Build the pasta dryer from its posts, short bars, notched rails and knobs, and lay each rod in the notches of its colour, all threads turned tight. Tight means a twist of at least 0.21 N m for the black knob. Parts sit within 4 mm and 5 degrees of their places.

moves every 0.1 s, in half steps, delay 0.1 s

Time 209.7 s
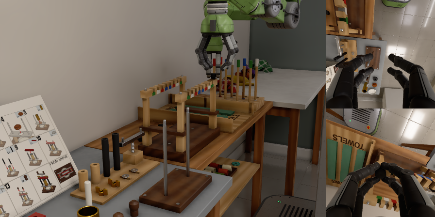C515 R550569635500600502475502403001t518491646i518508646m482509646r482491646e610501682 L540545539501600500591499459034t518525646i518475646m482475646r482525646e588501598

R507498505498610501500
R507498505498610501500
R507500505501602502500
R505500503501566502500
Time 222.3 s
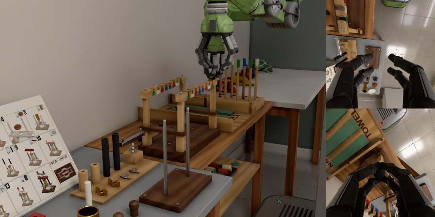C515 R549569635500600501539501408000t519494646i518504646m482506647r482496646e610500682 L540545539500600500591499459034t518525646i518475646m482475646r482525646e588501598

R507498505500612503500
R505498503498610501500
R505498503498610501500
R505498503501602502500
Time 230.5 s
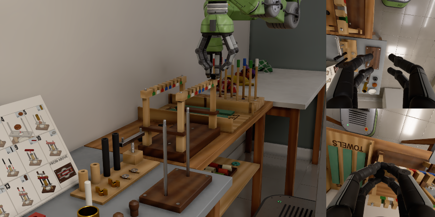C515 R549569635500600502464502407000t519495646i518505647m482506646r482497645e611501682 L540545539500600500591499459034t518525646i518475646m482475646r482525646e588501598

R507498505500562503500
hold
hold
R508498504500508500500
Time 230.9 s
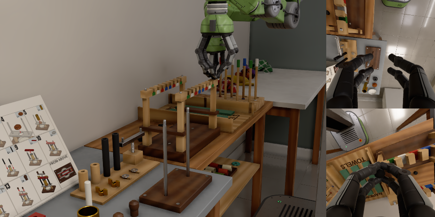C515 R549569635500600501426501433000t519495646i518504647m482506646r482497645e611502683 L540545539501600500591499459034t518525646i518475646m482475646r482525646e588501598

R507498505500544500500
R507498505500578500500
R505498503500562500500
hold
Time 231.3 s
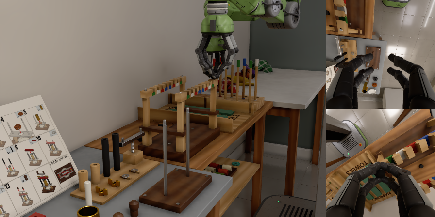C515 R550569635500600501410501457000t520495646i518504647m482506646r482497645e611502683 L540545539501600500591499459034t518525646i518475646m482475646r482525646e588501598

hold
hold
hold
hold
R509498505
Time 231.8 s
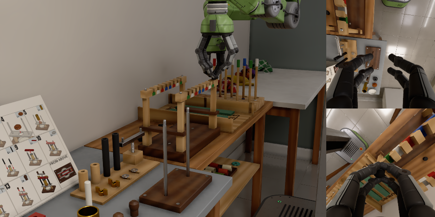C515 R549569635501600501406501467000t520495646i518505647m482506646r482497645e610500682 L540545539501600500591499459034t518525646i518475646m482475646r482525646e588501598

hold
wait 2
Rt499523485i500467476m500468478r500529479
Rt499507494i500486490m500486491r500511492
R507500505500492500500t499488499i500510498m500509499r500488500
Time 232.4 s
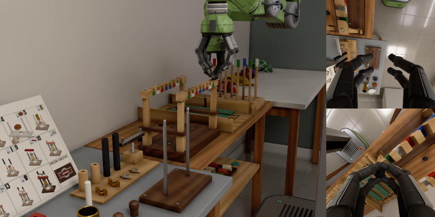C515 R550569635501600501406501467000t520495646i518504647m482506646r482497645e611502683 L540545539501600500591499459034t518525646i518475646m482475646r482525646e588501598

R507498505500480500500t499481501i500520501m500518501r500479502
R507496505498472501500t499482502i500519502r500480503
R505496506498466501500t499486501r500484502
R502498509500462500500t500496500r500494500
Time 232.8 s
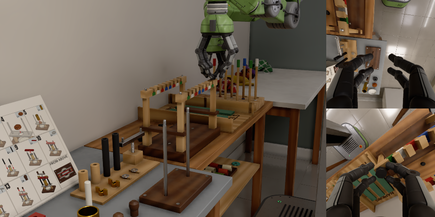C515 R550570636501600501412501453029t519476647i518521647m482522646r482479646e611503683 L540545539501600500591499459034t518525646i518475646m482475646r482525646e588501598

R497496510500462500500t500501500
R494496512500462500500t500502500
R494498512500462500500
R493498511500464500500e490458500
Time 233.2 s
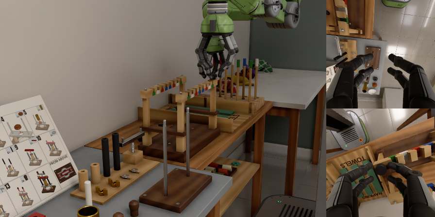C515 R548570637501600501429501430033t518475647i518524647m482524647r482475646e610501683 L540545539501600500591499459034t518525646i518475646m482475646r482525646e588501598

R496496508498466501500e488462497
R502494506498472501500e493472495
R507496505500482500500
R507498505500492500500
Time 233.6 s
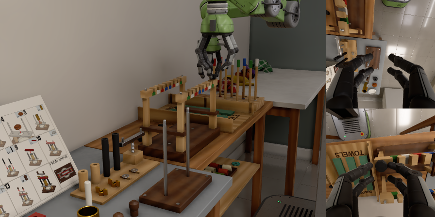C515 R546570638500600501446501416033t518475646i518524647m482524647r482475646e608495683 L540545539501600500591499459034t518525646i518475646m482475646r482525646e588500598

hold
hold
hold
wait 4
R508496504500498500500e499488496
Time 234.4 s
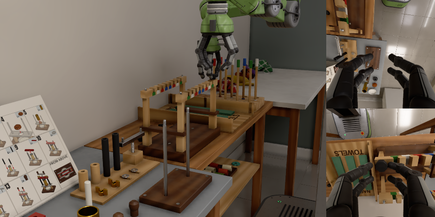C515 R546570638500600501448501415033t518475646i518524647m482524647r482475646e608493683 L540545539501600500591499459034t518525646i518475646m482475646r482525646e588500598

R507496502500496500500e503494498
Re503506500
hold
hold
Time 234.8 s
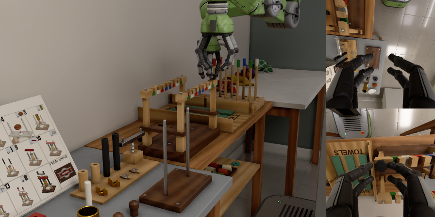C515 R546570638501600501450501414033t518475646i518524647m482524647r482475646e607492683 L540545539500600500591499459034t518525646i518475646m482475646r482525646e588501598

R508496504501498502500
R508498504500496500500
R508498504500496500500
hold
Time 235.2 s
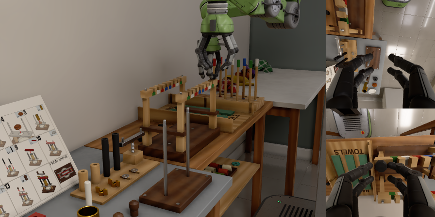C515 R546569638500600501451501413033t518475646i518524647m482524647r482475646e608492683 L540545539500600500591499459034t518525646i518475646m482475646r482525646e588501598

R507496505500498500500
R507496505500498500500
hold
hold
